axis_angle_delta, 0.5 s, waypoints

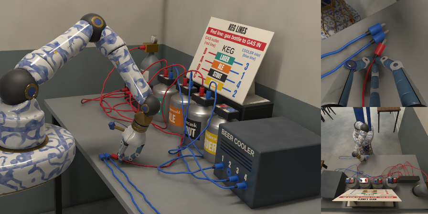R 432 84 777, -22 35 -91, 85 53 0, 6, tips 0 -13 148, 9 6 148, -7 6 147. Base. Camera -122 -1206 1478, 45 83 -33, 89 -46 6

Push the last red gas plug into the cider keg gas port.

position: 0.0 0.3 -0.6; rotation: 0.65 -0.76 0.01 0.3; gripper: 0.0; thumb: 0.0 0.4 -0.2; index: -0.9 -0.6 -0.3; middle: 0.0 -0.2 -0.1
base: 0.0 0.0 0.0
